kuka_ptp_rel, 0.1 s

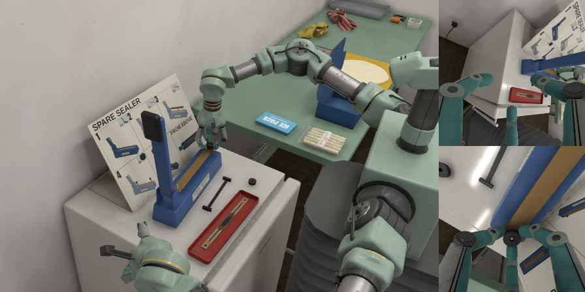R joints 105 21 -121 71 -92 84 -166, 604 -163 101, 0 -1 -100, 100 7 0, 25, tips 0 -20 147, 18 10 146, -19 11 146. L joints 33 91 -27 106 -76 62 -51, 472 408 222, 53 -54 -65, 50 -42 76, 63, tips 0 40 146, 34 -20 147, -34 -20 147. Torso joints 370. Base. Camera 102 903 968, 32 -74 -59, -90 -44 6

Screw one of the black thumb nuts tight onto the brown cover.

R: PTP_REL {A1 -0.17, A2 -0.08, A3 0.09, A4 -0.61, A5 0.40, A6 0.48, A7 1.16}
R: GRIP(9.7)
R: SET_thumb({thumb_x 0.0, thumb_y -1.3, thumb_z 0.2})
R: SET_index({index_x 4.5, index_y 1.8, index_z 0.1})
R: SET_middle({middle_x 1.5, middle_y -0.9, middle_z 0.0})
L: GRIP(63.6)
